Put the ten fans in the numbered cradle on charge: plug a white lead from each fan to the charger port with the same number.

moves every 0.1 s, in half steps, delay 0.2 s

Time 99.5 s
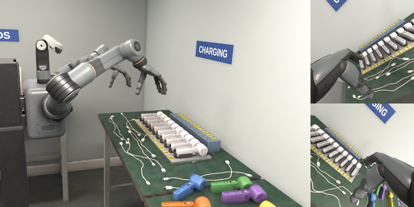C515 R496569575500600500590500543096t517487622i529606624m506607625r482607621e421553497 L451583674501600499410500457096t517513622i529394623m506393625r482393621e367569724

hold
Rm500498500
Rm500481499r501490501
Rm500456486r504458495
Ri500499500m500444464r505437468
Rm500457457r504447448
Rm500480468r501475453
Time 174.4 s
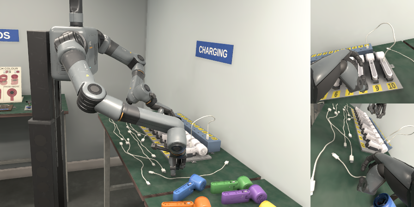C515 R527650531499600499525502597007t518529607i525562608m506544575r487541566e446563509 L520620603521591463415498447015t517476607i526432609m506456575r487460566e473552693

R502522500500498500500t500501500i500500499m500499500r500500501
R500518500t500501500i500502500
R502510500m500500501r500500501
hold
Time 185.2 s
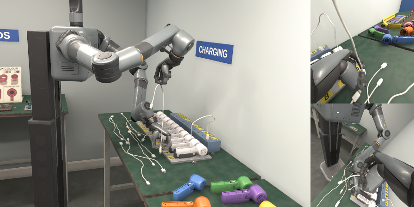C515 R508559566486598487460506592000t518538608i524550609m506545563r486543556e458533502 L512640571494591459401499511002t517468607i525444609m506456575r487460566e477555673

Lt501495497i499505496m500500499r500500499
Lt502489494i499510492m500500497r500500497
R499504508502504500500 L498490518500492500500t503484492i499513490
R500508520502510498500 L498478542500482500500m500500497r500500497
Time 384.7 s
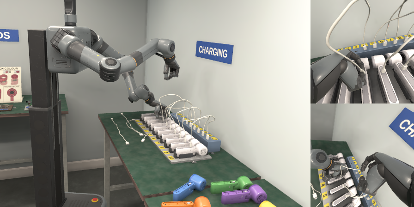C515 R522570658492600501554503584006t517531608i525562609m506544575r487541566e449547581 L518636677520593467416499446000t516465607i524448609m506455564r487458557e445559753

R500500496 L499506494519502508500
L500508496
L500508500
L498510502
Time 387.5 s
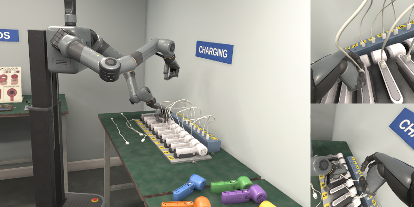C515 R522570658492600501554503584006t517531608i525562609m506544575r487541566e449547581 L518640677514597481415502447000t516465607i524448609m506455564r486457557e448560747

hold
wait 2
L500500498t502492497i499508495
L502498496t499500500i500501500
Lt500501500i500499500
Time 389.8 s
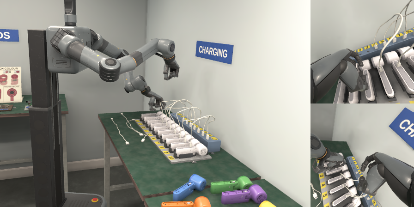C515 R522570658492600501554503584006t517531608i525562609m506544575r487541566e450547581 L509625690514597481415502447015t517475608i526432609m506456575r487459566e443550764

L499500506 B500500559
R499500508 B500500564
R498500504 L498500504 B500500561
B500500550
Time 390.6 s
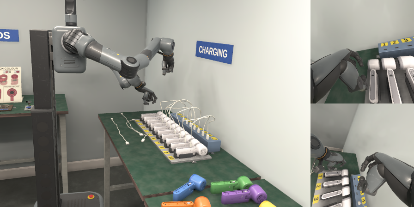C515 R518570700492600499529504596006t517531608i525562609m506544575r487541566e469547605 L497625727519597485432502426015t517475608i526432609m506456575r487459566e414550779

L500500498
hold
hold
hold
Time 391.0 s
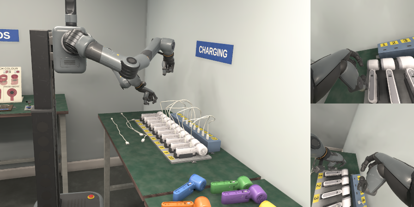C515 R519570698492600499530503595006t517531608i525562609m506544575r487541566e469547605 L497625725518597485432502427015t517475608i526432609m506456575r487459566e415550779

hold
hold
R482518500500504500500t500499500 L483498516498504498500
R460538499500510498500 L465494535494508497500
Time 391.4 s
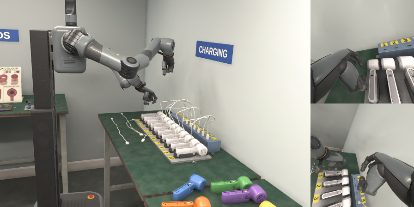C515 R519570699492600499530503595006t517531608i525562609m506544575r487541566e469547605 L497625725518597485432502427015t517475608i526432609m506456575r487459566e415550779

R438556501500514498500 L445490555491514493500
R424566503500516498500 L430488566487518491500
R420574501500518498500 L422488573487518491500e398430555
R420576499500520498500 L424488573487518493500
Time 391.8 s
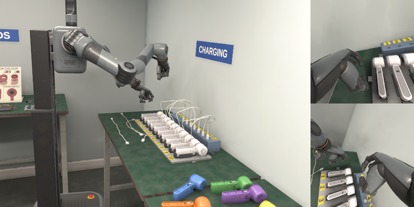C515 R510579699493600500537503593007t517530608i525562609m506544575r487541566e465553601 L489624734521596479427501432015t517476608i526432609m506456575r487459566e405546786

R422576499500520498500 L432490566487518493500
R424576499500518498500 L441490559488516495500
R422576499500518498500 L454494544490512497500
R422576501500518496500 L470496527494508499500
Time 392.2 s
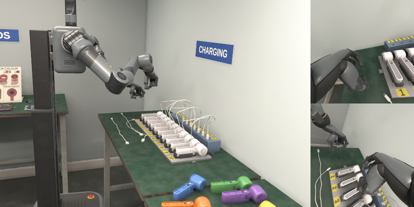C515 R490598699495600500552502586007t517530608i525562609m506544575r487541566e453567594 L471621750522592466418499443015t517476608i526432609m506456575r487459566e380528796

R424578501498518496500 L485500513
R424576501498520498500 L496500504498502500500
R424574501500520498500
R422576501500518498500
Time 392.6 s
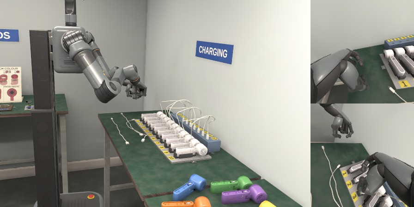C515 R475612699497600500562502579007t517530608i525562609m506544575r487541566e443576592 L467621754521590463416498446015t517476608i526432609m506456575r487459566e375524797

R424576501498518498500
R422576503498518496500 L498500502
R426572500498518496500
R432568500498516498500e444520507
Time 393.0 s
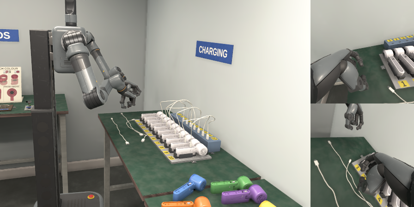C515 R456631699499600500573501568007t517530608i525562609m506544575r487541566e424586594 L467621754521590462415498447015t517476608i526432609m506456575r487459566e375524796

R450550500500512498500e462512507
R468534501500508500500
R486516499500504500500
R496506498
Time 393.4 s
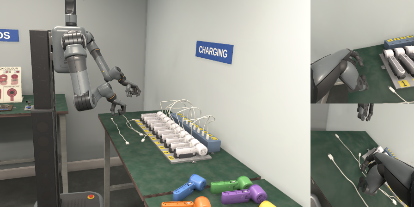C515 R445642699500600499580501561007t517530608i525562609m506544575r487541566e415590595 L467621754521590462415498447015t517476608i526432609m506456575r487459566e375524797

hold
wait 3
L502498498
L504498498
hold
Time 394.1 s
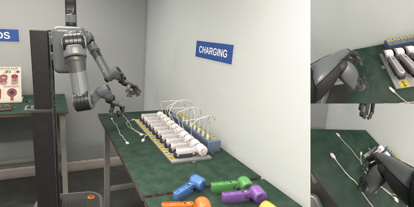C515 R444643699500600499580500560007t517530608i525562609m506544575r487541566e414590595 L467621754521590462415498447015t517476608i526432609m506456575r487459566e375524797

hold
hold
R500518500
R498536498
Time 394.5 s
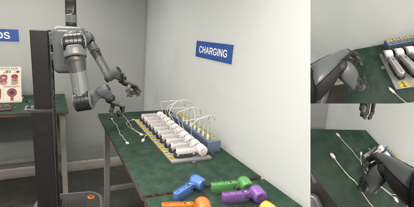C515 R444643699500600499580500560007t517530608i525562609m506544575r487541566e414590595 L468620754521590462415498447015t517476608i526432609m506456575r487459566e375524797

R496544498
R496544498500500502500
R498538500
R500532500
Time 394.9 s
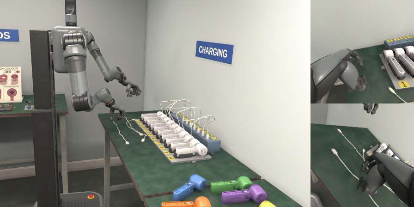C515 R444652699500600499580501560007t517530608i525562609m506544575r487541566e413590596 L468620754521590462415498447015t517476608i526432609m506456575r487459566e375524797

R500522500
R500514498
Ri500501500
hold
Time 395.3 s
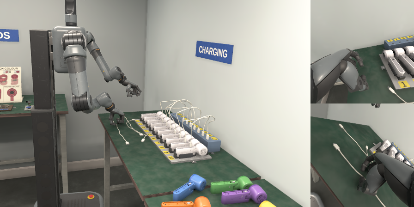C515 R444656699500600499580501560007t517530607i525562609m506544575r487541566e413590597 L468620754521590462415498447015t517476608i526432609m506456575r487459566e375524797

hold
Rt500504501i500496501
R500504500
Ri500496500
Rt500503500i500495500
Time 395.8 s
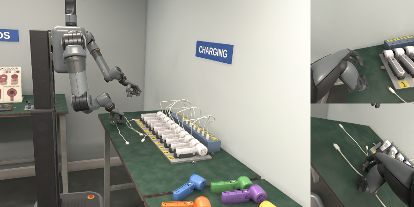C515 R444656699500600499580501560005t517531607i525561609m506544575r487541566e412590597 L468620753521590462415498447015t517476608i526432609m506456575r487459566e375524797

Ri500495500
Rt500502500i500495500
Rt500503500i500495500
Rt500503500i500496500
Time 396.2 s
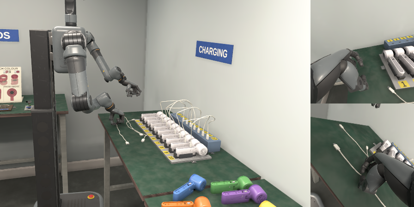C515 R444656699499600499580501560000t517535607i525554608m506544575r487541566e412591597 L467620753521590462415498447015t517476608i526432609m506456575r487459566e375524797

R500504496t500503500i500496500
Rt500503501i500496500
Rt500504500i500496499
Rt500501500
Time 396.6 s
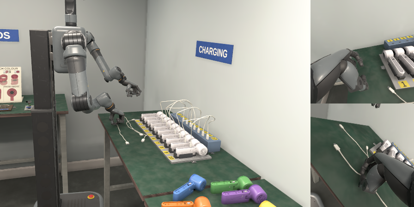C515 R444656699500600499580501560000t517537607i524551609m506544575r487541566e412591597 L467620754521590462415498447015t517476608i526432609m506456575r487459566e375524797

Rt501505497i500494496m500500499r500500499
Rt501511494i499489492m500500497r500500497
Rt503516491i499485489
Rm500500497r500500497
Rm500500497r500500497
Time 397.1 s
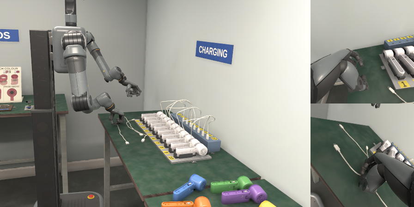C515 R444656699499600499580501560000t518537607i524550609m506544573r487541565e412591597 L468620754521590462415498447015t517476608i526432609m506456575r487459566e375524797

Rm500500497
Rm500500497r500500497
Rm500500497r500500497
Rm500500497
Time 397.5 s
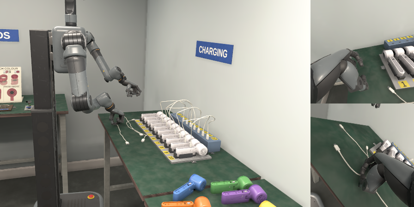C515 R444656699499600499580501560000t518538607i524550609m506544570r487541561e412591597 L467620754521590462415498447015t517476608i526432609m506456575r487459566e375524797

Rm500500497r500501498
R500504498m500500497r500501498
Rm500500497
Rm500501498r500501499
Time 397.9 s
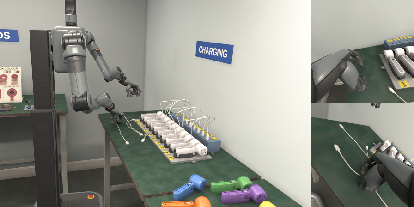C515 R444656699499600499580501560000t518538607i524550609m506544566r487541558e412591597 L468620754521590462415498447015t517476608i526432609m506456575r487459566e375524797

R502492498500496502500e514496495
R502470500502488504500r500501499e525490484
R512442501505480508500e538482475 L500500500
R524418500505474512500t502516491e556474469
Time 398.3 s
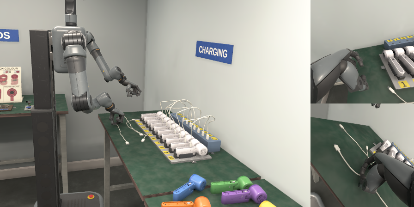C515 R444656699499600499579501561000t518538607i524550609m506545563r487542557e413590596 L467620754521590462415498447015t517476608i526432609m506456575r487459566e375524797

R534406501505470512500e572466472
R540404502505472512500e580460477
R548404502505474512500
R552406503505476512500
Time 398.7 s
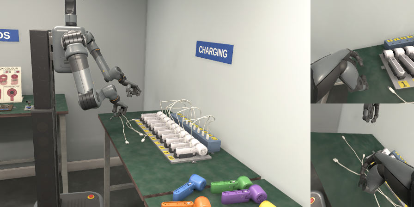C515 R448640699492600502567504574000t518538608i524550609m506545563r486543556e425585591 L467620754521590462415498447015t517476608i526432609m506456575r487459566e375524797

R556408503503478512500
R556412501503478512500
R554412495503478512500 L501504490
R551410488501478512500 L501508470
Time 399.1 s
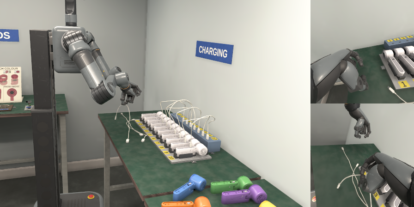C515 R460617700482598503550506586000t518538608i524550609m506545563r486543556e445572588 L467620754521590462415498447015t517476608i526432609m506456575r487459566e375524796

R544408478501476514500 L503512442
R535408467501472514500 L503518419e534550493
R524410454501470516500 L504522403e541562488
R511416443499470516500 L503522401e543570482
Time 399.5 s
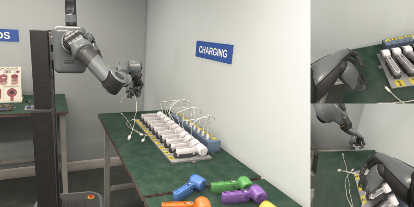C515 R470600698474597501536508593000t518538608i524550609m506545563r486543556e454562587 L468622747521590462415498447015t517476608i526432609m506456575r487459566e377528796

R500422436497470516500 L503520401e544572476
R492426432498470518500 L501522402e546572470
R491428439497472516500 L501522402e545574462
R492434451495474514500 L504522403e544572456
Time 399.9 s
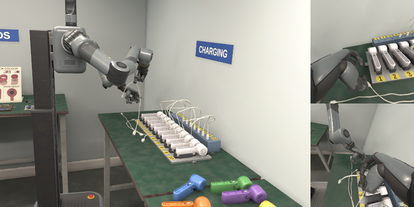C515 R473581686465593495514511598000t518538608i524550609m506545563r486543556e459550581 L469627726521590462415498447015t517476608i526432609m506456575r487459566e386542793

R495442462495480512500 L504520407e542568452
R496452476497486510500 L503520415e538560451
R497462488497490506500 L502516430e530548455
R499472494498494504500 L502510450e521532466
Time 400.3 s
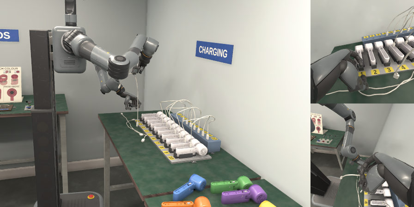C515 R471566675458590486494513599000t518538608i524550609m506545563r486543556e460543578 L470631705521590463415498447015t517476608i526432609m506456575r487459566e396558784

R500486498498496504500 L500506472
hold
hold
hold
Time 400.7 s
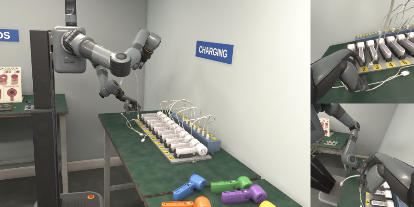C515 R470560673455588482488513598000t518538608i524550609m506545563r486543556e462541580 L470634693521590463415498447015t517476608i526432609m506456575r487459566e401566776

hold
hold
hold
R500498500
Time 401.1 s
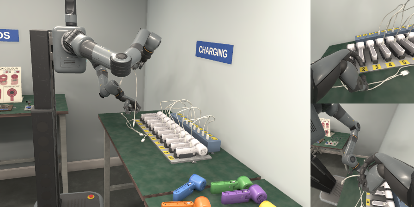C515 R470560673455588482488514598000t518538608i524550609m506545563r486543556e462541580 L470634694521590462415498447015t517476608i526432609m506456575r487459566e401565776

hold
hold
hold
hold
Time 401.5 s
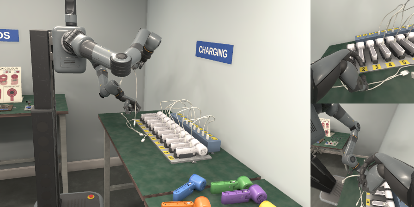C515 R470559673455588482488514598000t518538608i524550609m506545563r486543556e462541580 L470634694521590462415498447015t517476608i526432609m506456575r487459566e401565776

hold
hold
hold
hold
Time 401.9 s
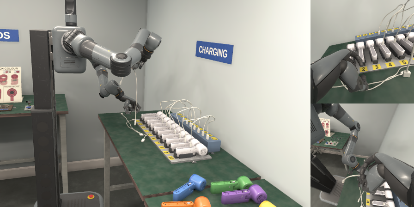C515 R470559673455588482488514598000t518538608i524550609m506545563r486543556e462541580 L470634694521590462415498447015t517476608i526432609m506456575r487459566e401565776

hold
hold
L498500500502498500500
hold
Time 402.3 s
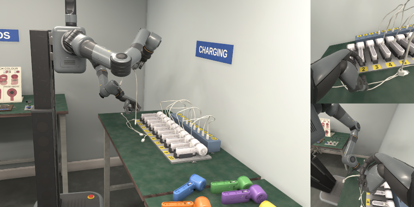C515 R470559673455588482488514598000t518538608i524550609m506545563r486543556e462541580 L470634694521590462415498447015t517476608i526432609m506456575r487459566e401565776

L500500500500500500500
hold
hold
hold
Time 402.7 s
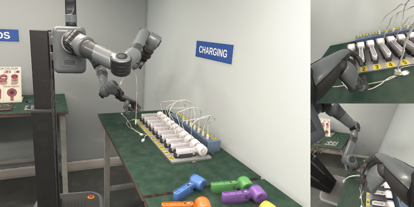C515 R470559673455588482488514598000t518538608i524550609m506545563r486543556e462541580 L470634694522590463416498446015t517476608i526432609m506456575r487459566e401566776

hold
hold
hold
hold
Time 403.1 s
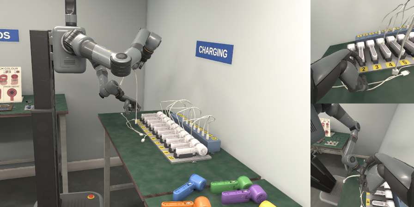C515 R470559673455588482488514598000t518538608i524550609m506545563r486543556e462541580 L470634694522590463416498446015t517476608i526432609m506456575r487459566e401566776

hold
hold
hold
hold
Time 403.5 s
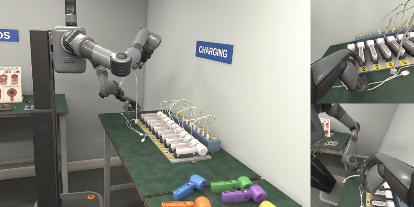C515 R470559673455588482488514598000t518538608i524550609m506545563r486543556e462541580 L470634694522590463416498446015t517476608i526432609m506456575r487459566e401566776

hold
hold
hold
hold
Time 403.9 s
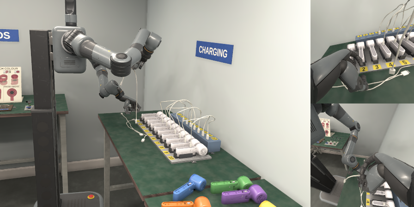C515 R470559673455588482488514598000t518538608i524550609m506545563r486543556e462541580 L470634694522590463416498446015t517476608i526432609m506456575r487459566e401566776

hold
L503504490500506500500
L508508479498512500500
L517514466496520498500
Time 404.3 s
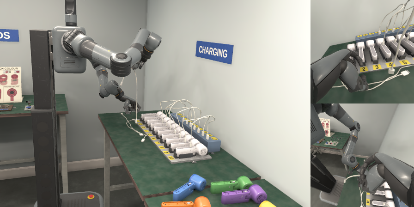C515 R470559673455588482488514598000t518538608i524550609m506545563r486543556e462541580 L470634694522590463415498447015t517476608i526432609m506456575r487459566e401566776

L522520456494524499500e527502484
L522520454494526499500e531500483
L519516460496522500500
L512510473498516500500
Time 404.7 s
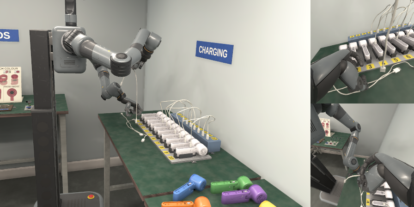C515 R470559673455588482488514598000t518538608i524550609m506545563r486543556e462541580 L473637685516589457408498460015t517476608i526432609m506456575r487459566e406566773

L507506483498510500500
hold
hold
hold
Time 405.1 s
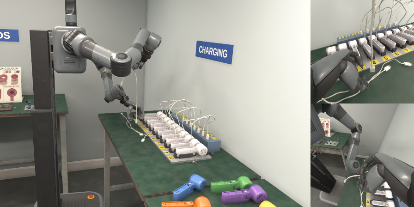C515 R470559673455588482488514598000t518538608i524550609m506545563r486543556e462541580 L476640680511588455405497470015t517476608i526432609m506456575r487459566e409567771

L504498478500502500500t500495500i500505500
L508498457502504500500
L506496459504504500500
L502498476504504500500i500505500e521500484
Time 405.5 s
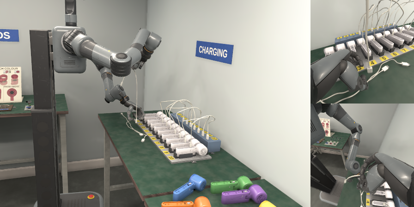C515 R470559673455588482488514598000t518538608i524550609m506545563r486543556e462541580 L476639677511588454404497471012t517474608i526434609m506456575r487459566e409567770

L501500490t500499500i500505500e514496495
Lt500499500e504498498
L498500502t500498500i500505500
Lt500497500i500505500
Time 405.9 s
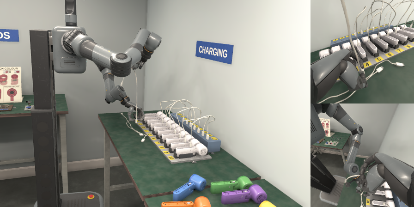C515 R470559673455588482488514598000t518538608i524550609m506545563r486543556e462541580 L477639672510589456404498473005t518470608i525440609m506456575r487459566e413568766

Lt500496500i500505500
Lt500496500i500505500
Lt500496500i500505500
Lt500498498i500503498m500500499
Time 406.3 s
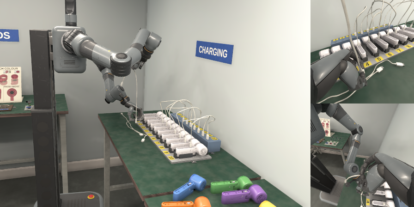C515 R470559673455588482488514598000t518538608i524550609m506545563r486543556e462541580 L477639672510589456404498473000t517467608i525446609m506456575r487459566e413568766

Lt501491495i499507494m500500497r500500498
R500500500 L500496502t502486491i499512490r500500497
R505504494502504496500 L507482511500494502500t503485492m500500497
R513510483503506492500 L516462523502486502500t503484492i499514491m500500497r500500497
